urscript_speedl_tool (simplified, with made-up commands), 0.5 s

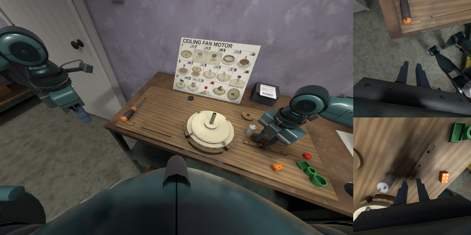R 337 403 236, 0 100 1, 41 1 -91, 24. L -303 289 262, 0 100 1, 71 0 -71, 20. Base. Head 0 48. Camera 463, 0 74 67, 100 0 0

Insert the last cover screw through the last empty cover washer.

right: speedl(in_tool([0.000, -0.001, 0.021, -0.01, 0.02, 0.02]), a=5)
right: rq_move(200)
left: speedl(in_tool([0.000, 0.000, 0.000, 0.00, 0.00, 0.00]), a=5)
left: rq_move(208)
set_base([0.000, 0.000, 0.000])
set_head([0.00, 0.00])
